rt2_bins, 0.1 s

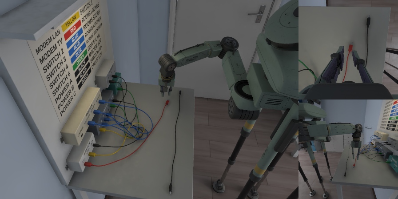R 588 -201 96, 0 -26 -96, -100 0 0, 24. Base. Camera 530 758 894, 12 -74 -67, -99 -16 0

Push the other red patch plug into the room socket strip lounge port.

0 127 128 123 128 128 125 204 128 128 128
